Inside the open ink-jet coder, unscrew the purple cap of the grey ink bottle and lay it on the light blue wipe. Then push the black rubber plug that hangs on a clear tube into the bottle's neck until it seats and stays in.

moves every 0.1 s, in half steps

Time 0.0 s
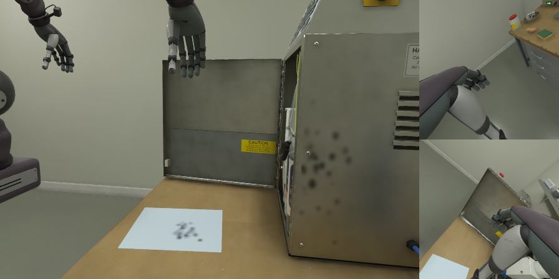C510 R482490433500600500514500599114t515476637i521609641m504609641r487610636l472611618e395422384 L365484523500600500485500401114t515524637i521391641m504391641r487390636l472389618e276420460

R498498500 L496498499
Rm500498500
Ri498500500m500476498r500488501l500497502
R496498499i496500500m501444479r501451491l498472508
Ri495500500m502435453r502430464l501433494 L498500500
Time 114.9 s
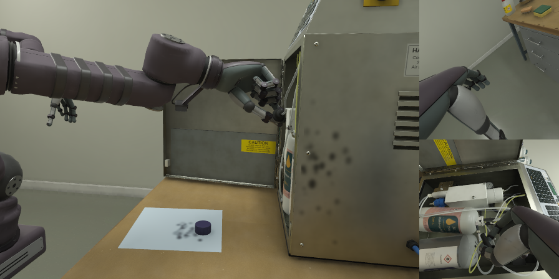C510 R535515401572564472559466573000t518536638i516546638m507537566r491536558l477536552e401495349 L365532523500600500485500401114t515524637i521391641m504391641r487390636l472389618e276468460

R498530508534508511500
R499534512525506508500
R502536515516504504500
R506540518504502501500
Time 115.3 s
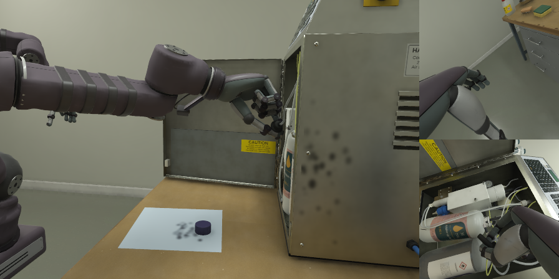C510 R535522404568570479563458565000t517536638i516545638m507537566r491536558l477536552e404500346 L365532523500600500485500401114t515524637i521391641m504391641r487390636l472389618e276468460

R509542521497500497500t497497501i499505502m500498510r500497509l500497508
R512538519491500496500t498497501m500498509r500498508l500498507
R511530515t499491501i500509501m500499504r500498506l500498506
R512520509494500499500t499488500i500511500m500500503r500499504l500499504
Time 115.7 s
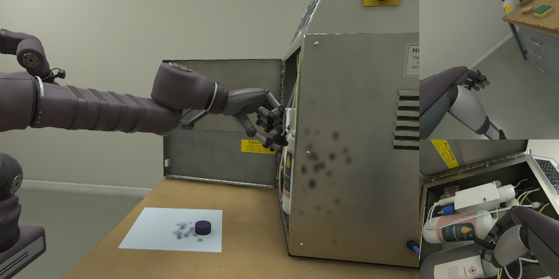C510 R538528407569568476563460567001t516529640i515553640m507535573r491533566l478533559e409506345 L365532523500600500485500401114t515524637i521391641m504391641r487390636l472389618e276468460

R514514503t499488500m500499504
R514508501t499491500r500499503l500499502
R512506501t499495500m499501504
R510504501t499500500l500500501
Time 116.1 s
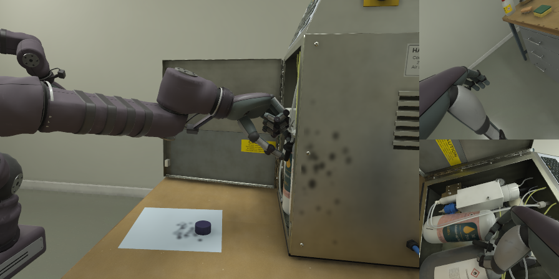C510 R540530407569568476563461567015t515518639i515561640m507535579r491532570l478532562e412507345 L365532523500600500485500401114t515524637i521391641m504391641r487390636l472389618e276468460

R508500500t500504500
Rt500505500
hold
hold
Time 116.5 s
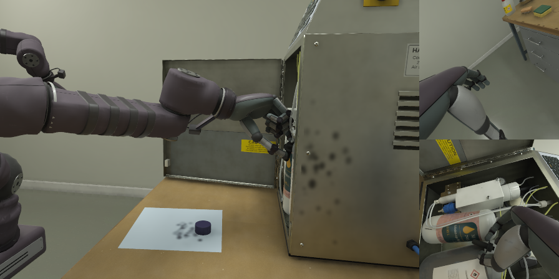C510 R541530407569568476563461567011t515523639i515561640m506535579r491532570l478532563e413507346 L365532523500600500485500401114t515524637i521391641m504391641r487390636l472389618e276468460

hold
R500500498
Rt500504500i500496500
R502500499
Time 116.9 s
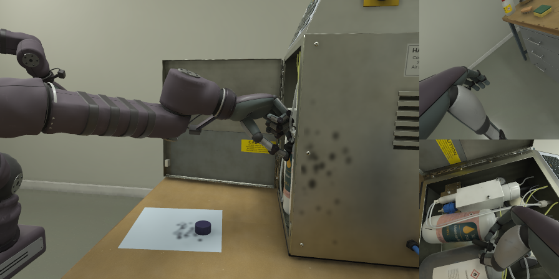C510 R542530407569568476563460567007t515525639i515559640m506535579r491532570l478532563e413507346 L365532523500600500485500401114t515524637i521391641m504391641r487390636l472389618e276468460

Rt500504500i500496500
Rt500504500i500496500
Rt500504500i500496500
Rt500504500i500496500
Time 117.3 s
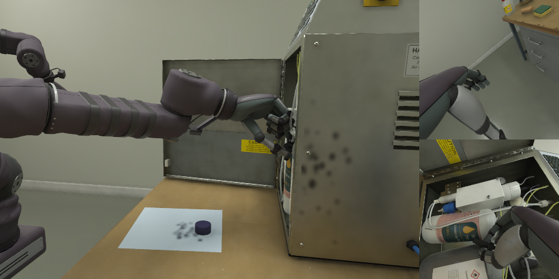C510 R542530407569568476563461567002t515529640i515556641m506535580r491532570l478532563e414507346 L365532523500600500485500401114t515524637i521391641m504391641r487390636l472389618e276468460

Rt500499500i500495500
Rt499500500i500499500
Rt500505499i500496498m500500499r500500499l500500499
Rt501510498i501494497m500500496r500500496l500500497
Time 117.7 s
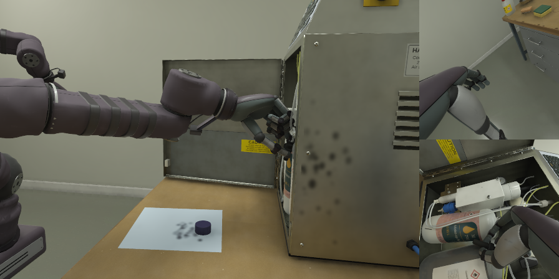C510 R542530407569568476563461567000t515530640i515553640m506535579r491532569l478532562e414507346 L365532523500600500485500401114t515524637i521391641m504391641r487390636l472389618e276468460

Rt501508498i501493497
Rt500507498m500500496r500500496l500501497
Rm500500496r500501496l500501497
Rt500503499i500496498m500500496l500501497
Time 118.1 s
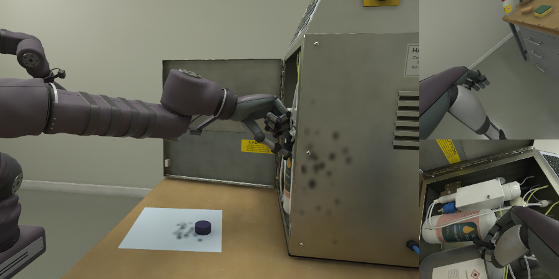C510 R542530407569568476563460567000t515531639i516553640m506535573r491533563l478533558e414507346 L365532523500600500485500401114t515524637i521391641m504391641r487390636l472389618e276468460

Ri500496499m500500496r500501497l500501497
Rm500501497r500502498
Rm500501499r500501499
hold
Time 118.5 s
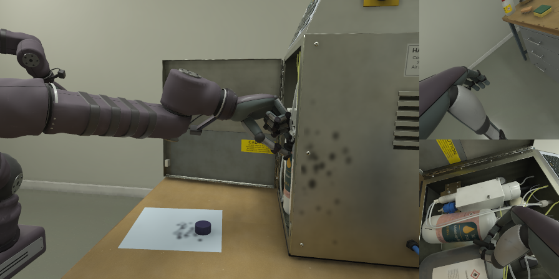C510 R542530407569568476563461567000t515531639i515553640m507536570r491534561l477534555e414507346 L365532523500600500485500401114t515524637i521391641m504391641r487390636l472389618e276468460

hold
R492496500
R485492500501500502500
R476484498505500503500
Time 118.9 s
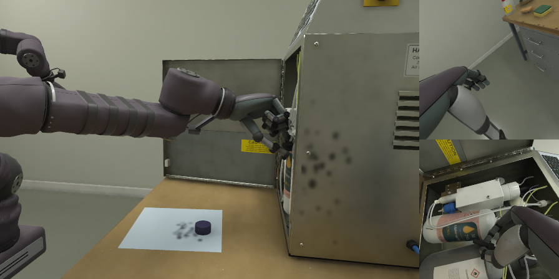C510 R541530407568569476563461567000t515531639i515553640m507536570r491534561l477534555e413507346 L365532523500600500485500401114t515524637i521391641m504391641r487390636l472389618e276468460

R470476495507500506500
R470466488509500504500
R474458481509502504500
R481452477511504505500
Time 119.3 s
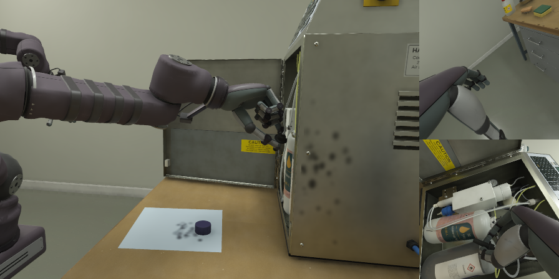C510 R536525405566572479565459564000t516531639i515552640m507536570r491534561l477534555e407503346 L365532523500600500485500401114t515524637i521391641m504391641r487390636l472389618e276468460

R488446474511506505500t499505499i501495498
R492446473507506504500t499506499i501494498m500500499r500501500l500500499
R496446474504508501500t499508498i501493497m500500498r500501498l500501498
R501454478499510496500t499509498m500501497
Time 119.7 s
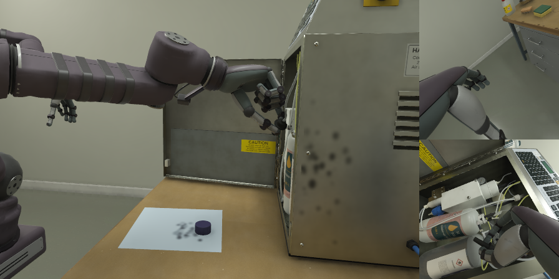C510 R535517400564574480568458560000t516530640i516551640m507536569r491535561l477534554e402497348 L365532523500600500485500401114t515524637i521391641m504391641r487390636l472389618e276468460

R507460481494512490500t499510497i501492497r500501498l500501498
R512470485489514485500t498511497m500501498r500501498
R517478488486516480500
R519484490484516475500
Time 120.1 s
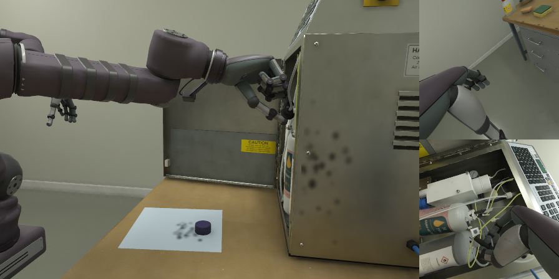C510 R538511397568567470569455556000t517531640i516551640m507538566r491536558l477535552e403497349 L365532523500600500485500401114t515524637i521391641m504391641r487390636l472389618e276468460

R520490493480516472500
R522492495480514474500
R525496498480514474500
R528498497479514476500
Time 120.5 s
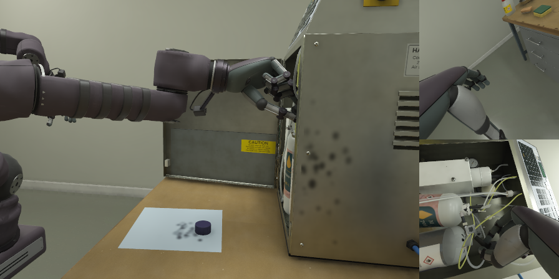C510 R542510395574553458567451556000t517531640i516551640m507538566r491536558l477535552e410502347 L365532523500600500485500401114t515524637i521391641m504391641r487390636l472389618e276468460

R530500495480514481500
R528500497485510486500
R521498497490508491500
R511498497493504494500
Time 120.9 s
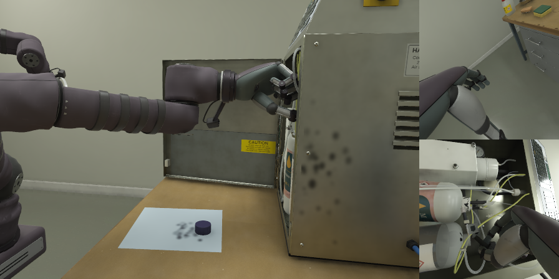C510 R547510394575542449566450556000t518531640i516551640m507538566r491536558l477535552e416506348 L365532523500600500485500401114t515524637i521391641m504391641r487390636l472389618e276468460

Rt496511497
hold
hold
hold
R500500500500500502500
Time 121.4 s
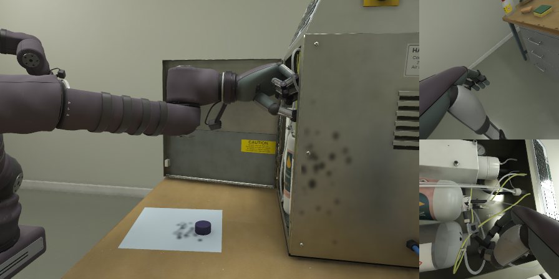C510 R548510393575540447566450556000t518531640i516551640m507538566r491536558l477535552e417506348 L365532523500600500485500401114t515524637i521391641m504391641r487390636l472389618e276468460

R502504499497500503500
R507508498495500505500t495511497i501492497
R509510498493500504500
R508512500490500506500
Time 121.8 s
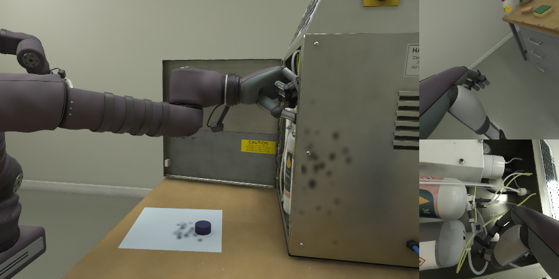C510 R550512393574540446567453557000t517531640i516551640m507538566r491536558l477535552e418505349 L365532523500600500485500401114t515524637i521391641m504391641r487390636l472389618e276468460

R505512503487500509500
R504508507483500512500t499511497i501491496
R502506509480500514500
R504506509478500515500
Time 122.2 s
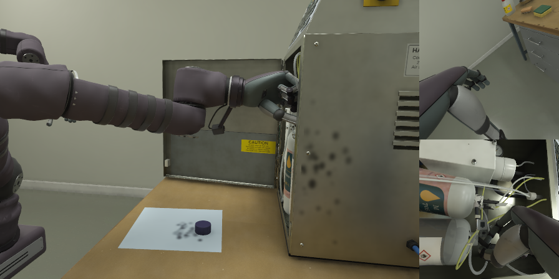C510 R551514394572539443569462561000t518531640i515551640m507538566r491536558l477535552e418501353 L365532523500600500485500401114t515524637i521391641m504391641r487390636l472389618e276468460

R502504509478500515500
R502502507478500513500
R500500506483500510500
R499500504488500507500
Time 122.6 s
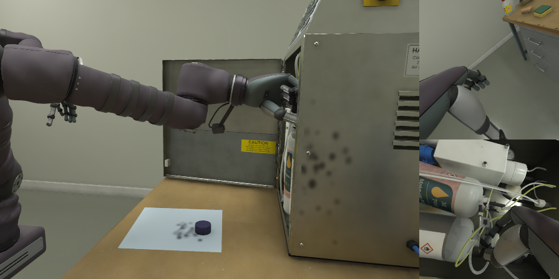C510 R551515395569538438572475565000t519531640i515551640m507538566r491536558l477535552e418494359 L365532523500600500485500401114t515524637i521391641m504391641r487390636l472389618e276468460

L498498500
hold
hold
R500500500498500500500
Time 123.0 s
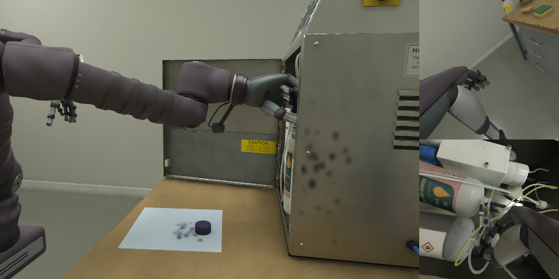C510 R551515395569538438572477565000t519532640i515551640m507538566r491536558l477535552e417493360 L365532523500600500485500401114t515524637i521391641m504391641r487390636l472389618e276468460

Rt497505498i501497498m500499502r500499503l500499502
Rt496494500i500507500m500499504r500497507l500497506
Rt496487500i500514501m500498511r500498508l500497507
R498498501t496486500i500514501m500498510r500499507l500498507
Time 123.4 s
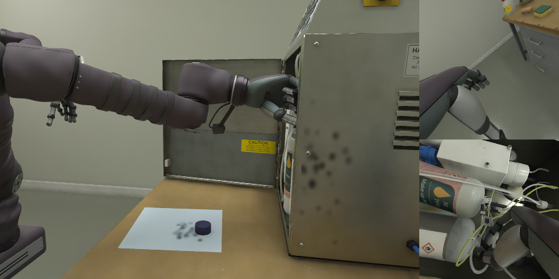C510 R552515395569538438572477566006t519526640i515558640m507536572r491533564l478532558e418493360 L365532523500600500485500401114t515524637i521391641m504391641r487390636l472389618e276468460

Rt495488500i500512501r500499506l500499505
Rm500500504l500500503
Ri500505500
Ri500503500
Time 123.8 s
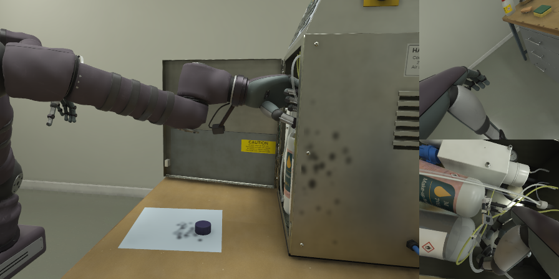C510 R551515395569537438572477566022t514515640i515569641m507535580r491532570l478532563e418493360 L365531523500600500485500401114t515524637i521391641m504391641r487390636l472389618e276468460

hold
Rt499500500i501500500
hold
Ri500499500
Rt499500500
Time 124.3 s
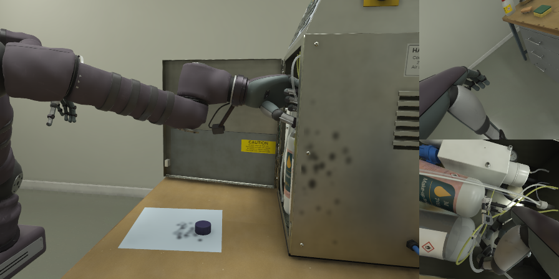C510 R551515395569537438572477566021t514516640i516568641m507535580r491532570l478532563e418493360 L365531523500600500485500401114t515524637i521391641m504391641r487390636l472389618e276468460

R498498501i500499500
R496496501502500499500t500501500
R494496499507500496500
R493494496517498490500
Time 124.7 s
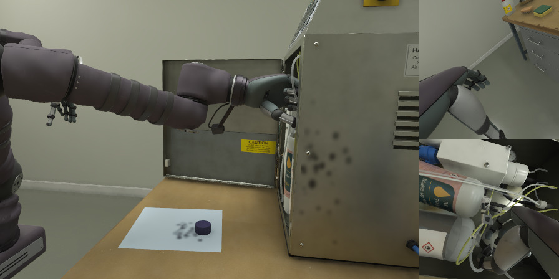C510 R551515395569537438571476566019t514517640i516566640m507535580r491532570l478532563e417494359 L365532523500600500485500401114t515524637i521391641m504391641r487390636l472389618e276468460

R491492496524496487500
R487488493529494483500t501500500i499501501
R485488492531494483500
R486490490534494482500i499501500
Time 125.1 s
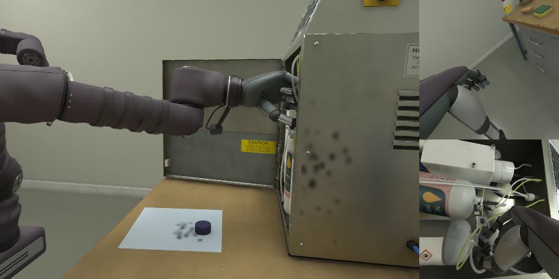C510 R550514394574540446567462563018t515518640i515567641m507535580r491532570l478532563e417503350 L365531523500600500485500401114t515524637i521391641m504391641r487390636l472389618e276468460

R486490490534494482500i499500499
R486490488532494481500i499498499
R488490491529494483500e522626454
R491492494524494485500i501499500e544664464
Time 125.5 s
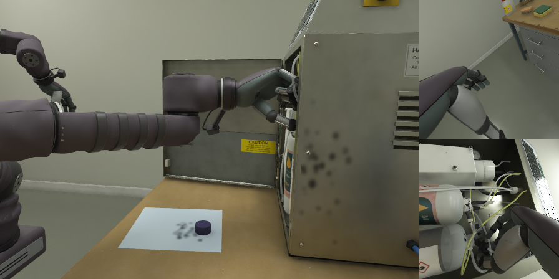C510 R548512393581541458559441555018t515518640i514567641m507535580r491532570l478532563e418518342 L365531523500600500485500401114t515524637i521391641m504391641r487390636l472389618e276468460

R493496494519496490500e562682485
R495500495e549638500
hold
R497500497
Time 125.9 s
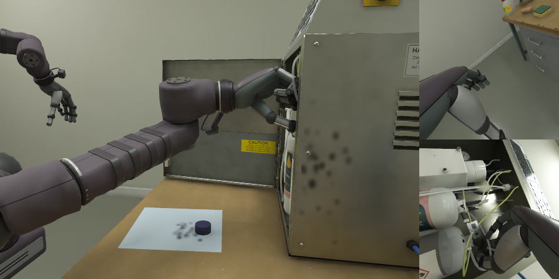C510 R548512393583542463555434551018t515518640i515567641m507535580r491532570l478532563e426543340 L365531523500600500485500401114t515524637i521391641m504391641r487390636l472389618e276468460

hold
hold
R500500500t500502500i500498500e507512504
R502500500t500503500i500496499m500500499l500500499e513520507
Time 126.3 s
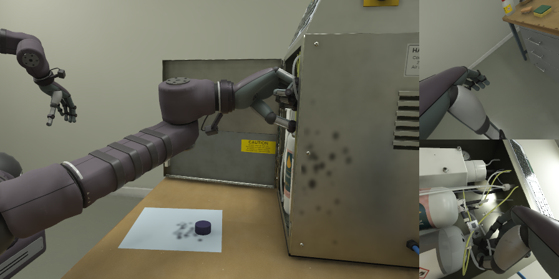C510 R548512392583541463555434551018t515518640i515566641m507535580r491532570l478532563e426544340 L365531523500600500485500401114t515524637i521391641m504391641r487390636l472389618e276468460

R501500502t500504500i500495500m500500499l501500500
Rt500504500i500496500m499500500l501500500
Rt500504500i500496500m500500501l500500501
Rt500504500i500495500l499500500
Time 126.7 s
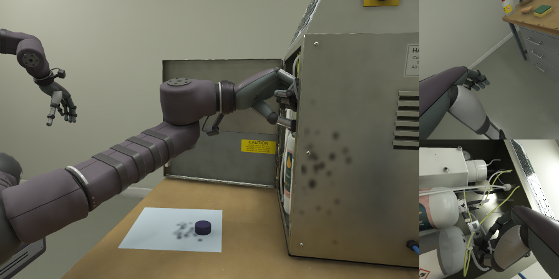C510 R548513393583541463555434551011t515522640i515561641m506535579r491532570l478532563e427546341 L365532523500600500485500401114t515524637i521391641m504391641r487390636l472389618e276468460

Rt500504500
Rt500504500i500495500
Rt500504500i499500500
Rt500502500i500497499
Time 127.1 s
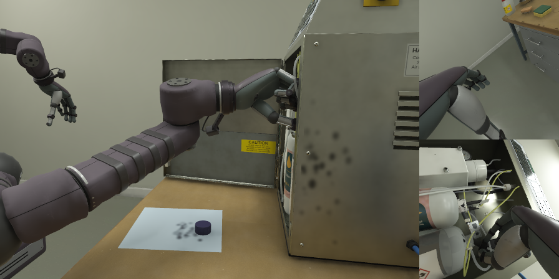C510 R548513392583541463555434551005t515526640i515557641m507535580r491532570l477532563e427546341 L365531523500600500485500401114t515524637i521391641m504391641r487390636l472389618e276468460

Rt500506498i501493497m500500497r500500497l500500498
Rm500500496r500500496l500500497
Rt500507498i501493498m500500496l500501497
Rm500500496r500501496l500501497
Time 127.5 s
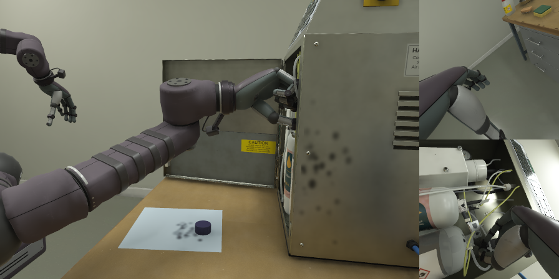C510 R548513392583541463555434551003t515527639i515555640m507535576r491532566l477532560e427546341 L365531523500600500485500401114t515524637i521391641m504391641r487390636l472389618e276468460

Rm500500496l500501497
Rm500500496r500501497l500501497
Rm500500496r500501497l500501497
hold
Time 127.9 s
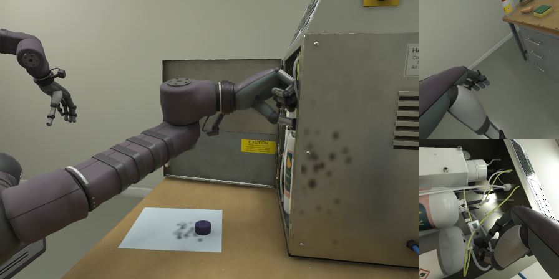C510 R548513392583541463555434551003t515527639i515554640m507535571r491534562l477534556e427546341 L365531523500600500485500401114t515524637i521391641m504391641r487390636l472389618e276468460

Rm500501497r500501497l500501497
R498496501
R498494501
Rm500501498r500501499
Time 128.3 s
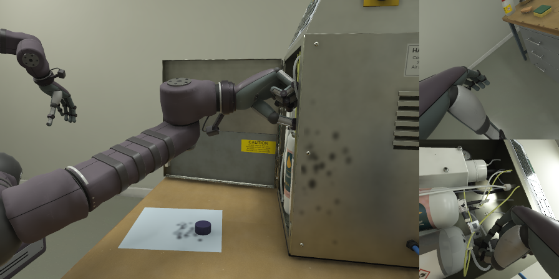C510 R548513392583541463555434551003t515527639i515554640m507536568r491535559l477535553e427546341 L365531523500600500485500401114t515524637i521391641m504391641r487390636l472389618e276468460

hold
hold
R498494501497498503500t501510498i501493498l500501499e493480496
R499494504492498506500t501512497i501492497r500501499e485454494
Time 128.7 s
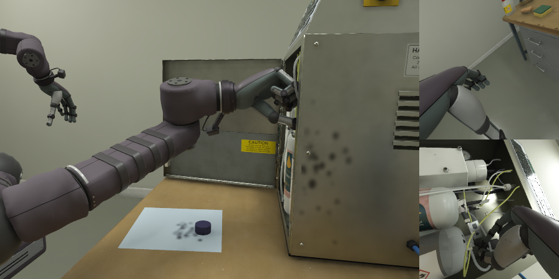C510 R548513393583541463555434551003t516527639i516554640m507537566r491536559l477535553e427545341 L365531523500600500485500401114t515524637i521391641m504391641r487390636l472389618e276468460

R500494506484496513500t501513497i501491496e478422497
R502494509479496517500t500514496i501489495m500501499
R501492511476496521500t500516496i501488495
R503492511474494522500
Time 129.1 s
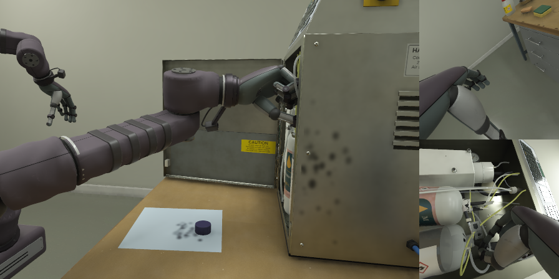C510 R549512393580545460560446559002t516528639i515552639m507538566r491537558l477535552e424532341 L365531523500600500485500401114t515524637i521391641m504391641r487390636l472389618e276468460

R503494511474494522500
R503496511476492523500
R505496512475492525500
R505496512475492525500
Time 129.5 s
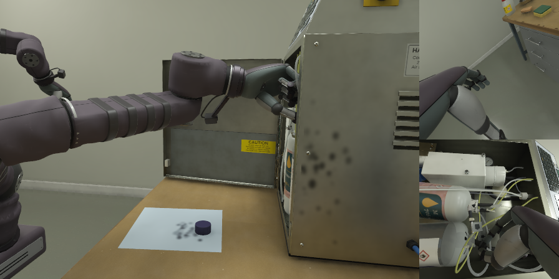C510 R549512395576548456563462568002t516528640i515552640m507538565r491537558l477535552e421517345 L365531523500600500485500401114t515524637i521391641m504391641r487390636l472389618e276468460

R505498514475492525500t500517495i502486494
R505500512477494525500
R507500512478494523500
R507500512478494523500
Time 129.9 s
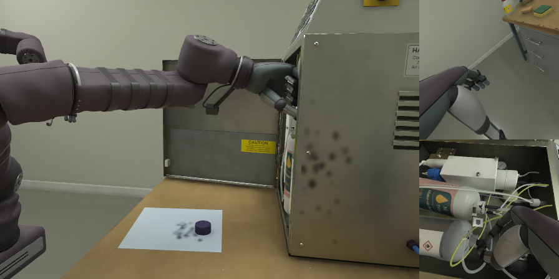C510 R551513396570553452565483574003t517527640i514553640m507538565r491537558l477535552e421504352 L365531523500600500485500401114t515524637i521391641m504391641r487390636l472389618e276468460

R505500512479494519500
R501500511484494515500
Rt500506499i501499500m500500501r500499500
R501506502495498505500t500502500i500502502m500499503r500498502l500499502
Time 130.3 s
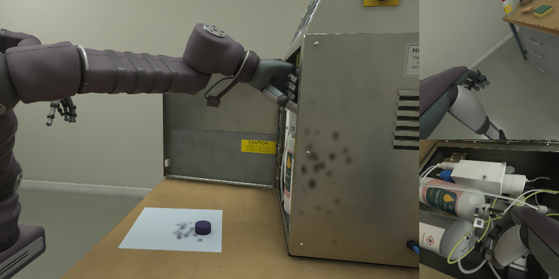C510 R551513397566554448563498578000t515533638i516545637m507538565r491536558l477535552e421498357 L365531523500600500485500401114t515524637i521391641m504391641r487390636l472389618e276468460

Rt500503500m500499505r500498504l500498503
Rt500504499i500500501m500499505r500499504l500498504
Rt500505499i500498500m500499504r500499503
hold
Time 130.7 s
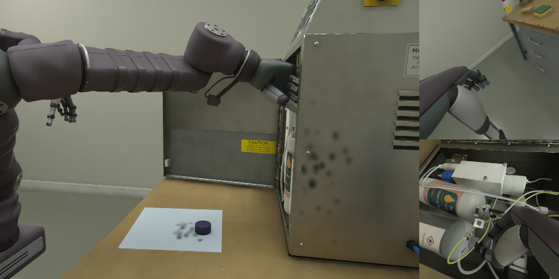C510 R551513398566555448562499578000t515532639i516547639m507536570r491534562l477533556e422498358 L365532523500600500485500401114t515524637i521391641m504391641r487390636l472389618e276468460

R500504498t501501499i500503500m499500503r500499503l500500502
R500502498t501493500i500512501m499498504r500499505l500499504
R498500500t500488501i499517502m500498505r500499506l500499505
R498498500t500488501i500515502m500499504r500499505l500499504
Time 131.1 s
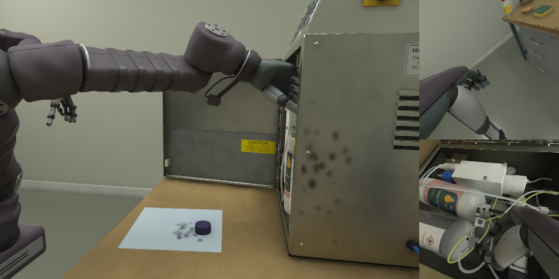C510 R551513398566555448562500578000t515529639i515553639m507534575r491533567l477532559e422498358 L365532523500600500485500401114t515524637i521391641m504391641r487390636l472389618e276468460

R496496501500500498500t500490500i500511501m500500503
R496494501503500497500t500496500i500508501m500501503
R494496499510500494500t500499500m500501502
R495496497517498492500t500501500
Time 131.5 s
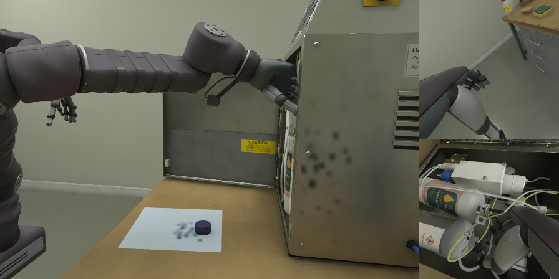C510 R551512397566555449562498579017t515519639i515566641m507534579r491532570l477532562e421499357 L365531523500600500485500401114t515524637i521391641m504391641r487390636l472389618e276468460

R496498493524498487500
R496500491528498486500i499501499
R496502491531498485500
R497502489531498485500i500500499
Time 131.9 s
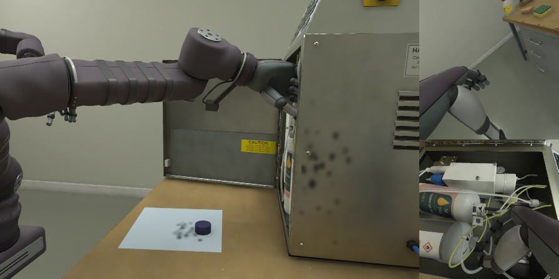C510 R551513396572557459560481578017t515519639i515567640m507535580r491532570l477532562e419505350 L365531523500600500485500401114t515524637i521391641m504391641r487390636l472389618e276468460

R499504489526498486500
R501506490521498489500i500500501
R500506492514498493500i500499501
R500506494
